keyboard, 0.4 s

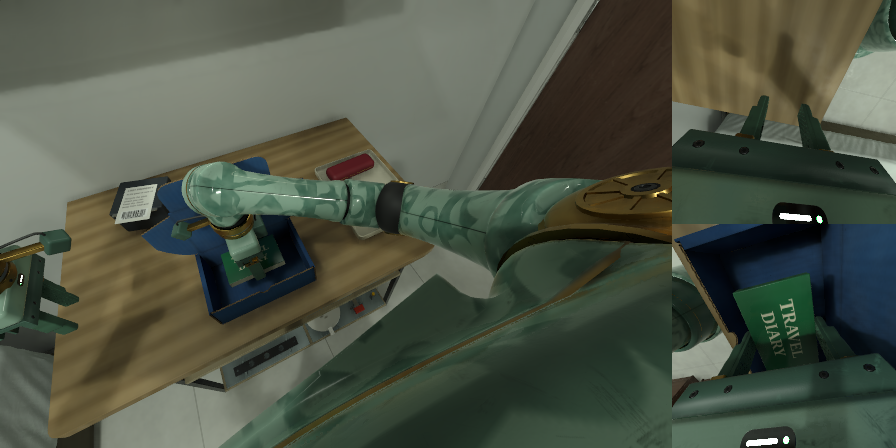R -173 499 266, 1 100 0, -46 0 89, 74. L -436 435 132, 0 100 0, 47 0 -88, 40. Base. Camera 1381, 0 82 58, 100 0 0

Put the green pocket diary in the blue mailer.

R> f55 x8
